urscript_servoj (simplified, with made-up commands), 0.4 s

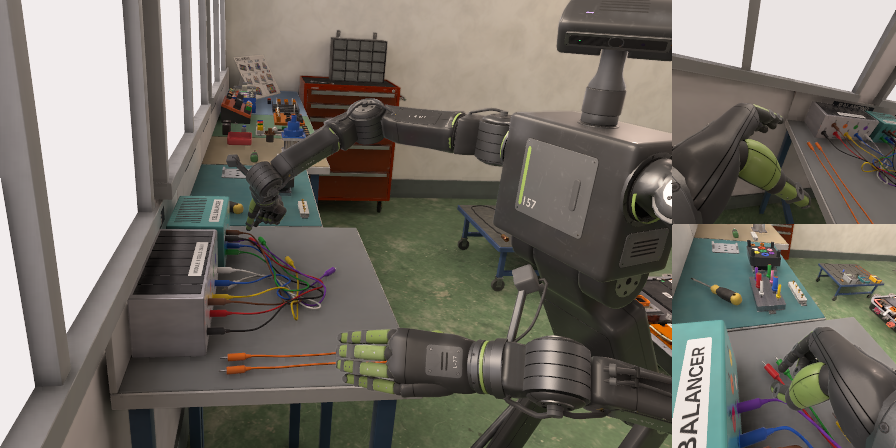R joints 91 59 -117 70 -118 92 -11, 469 -603 71, 28 -36 -89, -79 -61 0, 6, tips 15 32 124, 15 62 126, 6 43 74, -10 40 66, -21 39 60. L joints 32 50 -27 99 102 -42 14, 526 161 191, -2 -85 -53, -96 17 -23, 96, tips 15 12 123, 21 -106 124, 4 -106 125, -13 -107 122, -28 -104 102. Torso joints 456. Base. Camera 872 685 602, -42 -83 -36, -90 42 6
right: servoj([1.5847, 1.0237, -2.0446, 1.2234, -2.0511, 1.5997, -0.1959])
right: rq_move(239)
right: set_thumb([0.015, 0.032, 0.124])
right: set_index([0.015, 0.062, 0.126])
right: set_middle([0.006, 0.043, 0.074])
right: set_ring([-0.010, 0.040, 0.066])
right: set_little([-0.021, 0.039, 0.060])
left: servoj([0.5513, 0.8753, -0.4691, 1.7320, 1.7754, -0.7398, 0.2435])
left: rq_move(0)
left: set_thumb([0.015, 0.012, 0.123])
left: set_index([0.021, -0.106, 0.124])
left: set_middle([0.004, -0.106, 0.125])
left: set_ring([-0.013, -0.107, 0.122])
left: set_little([-0.028, -0.104, 0.102])
set_torso([0.456])
set_base([0.000, 0.000, 0.0000])

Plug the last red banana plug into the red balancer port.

right: servoj([1.5227, 0.9290, -1.9985, 0.9869, -1.9195, 1.6950, -0.1123])
right: set_thumb([0.015, 0.031, 0.125])
right: set_index([0.015, 0.062, 0.125])
right: set_little([-0.021, 0.039, 0.059])
set_base([0.000, 0.000, 0.0002])
